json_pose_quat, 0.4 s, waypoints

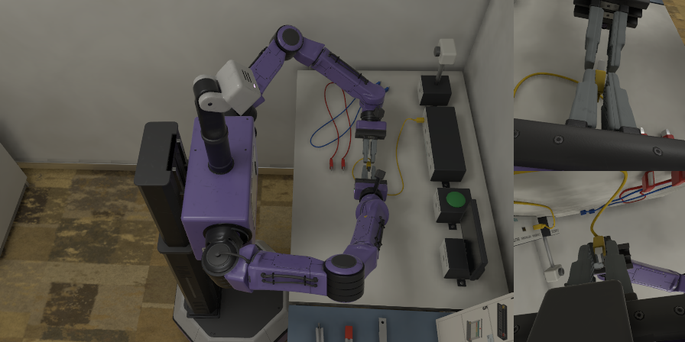R 479 163 847, 7 94 -34, -100 8 0, 17. L 483 207 851, -8 -92 -39, -100 8 0, 12. Base. Camera 237 -763 2224, -7 56 -83, 100 4 -6
{"right": {"position": [0.479, 0.163, 0.847], "rotation": [0.421, -0.554, 0.602, 0.390], "gripper": 0.017}, "left": {"position": [0.483, 0.207, 0.851], "rotation": [0.407, 0.564, -0.614, 0.374], "gripper": 0.012}, "base": [0.000, 0.000, 0.000]}

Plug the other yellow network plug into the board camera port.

{"right": {"position": [0.479, 0.165, 0.846], "rotation": [0.422, -0.554, 0.603, 0.390], "gripper": 0.000}, "left": {"position": [0.482, 0.207, 0.851], "rotation": [0.406, 0.565, -0.613, 0.375], "gripper": 0.000}}
